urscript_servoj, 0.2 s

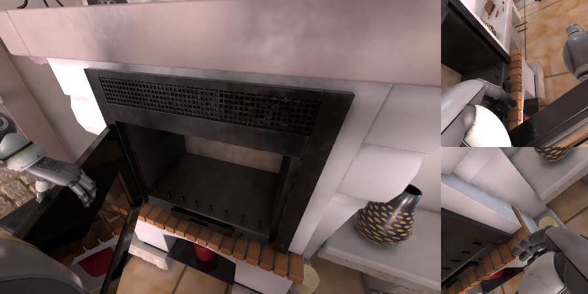R joints 96 86 -136 121 -51 0 -133, 416 -242 891, 15 94 -30, 68 -32 -66, 68, tips 13 -1 105, 18 79 105, 3 80 106, -11 80 102, -23 86 87. L joints 48 120 -62 116 132 -56 -72, 310 467 1032, -16 15 -98, -51 83 21, 74, tips 12 6 104, 18 -80 105, 3 -81 105, -10 -81 102, -23 -80 90. Torso joints 256. Camera 184 31 1375, 77 29 -56, 35 -94 0
servoj([1.6807, 1.5009, -2.3697, 2.1189, -0.8850, -0.0074, -2.3293]) # right
rq_move(40) # right
set_thumb([0.013, -0.001, 0.105]) # right
set_index([0.018, 0.079, 0.105]) # right
set_middle([0.003, 0.080, 0.106]) # right
set_ring([-0.011, 0.080, 0.102]) # right
set_little([-0.023, 0.086, 0.087]) # right
servoj([0.8399, 2.0931, -1.0786, 2.0304, 2.2970, -0.9779, -1.2487]) # left
rq_move(21) # left
set_thumb([0.012, 0.006, 0.104]) # left
set_index([0.018, -0.080, 0.105]) # left
set_middle([0.003, -0.081, 0.105]) # left
set_ring([-0.010, -0.081, 0.102]) # left
set_little([-0.023, -0.080, 0.090]) # left
set_torso([0.256])

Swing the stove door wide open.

servoj([1.7936, 1.5049, -2.4419, 2.1146, -0.9198, 0.0446, -2.3016]) # right
rq_move(39) # right
set_ring([-0.011, 0.079, 0.102]) # right
set_little([-0.023, 0.087, 0.086]) # right
servoj([0.8432, 2.0898, -1.0845, 2.0107, 2.2938, -1.0053, -1.2923]) # left
rq_move(34) # left
set_thumb([0.013, 0.002, 0.105]) # left
set_index([0.018, -0.080, 0.106]) # left
set_ring([-0.010, -0.082, 0.102]) # left
set_little([-0.023, -0.081, 0.090]) # left
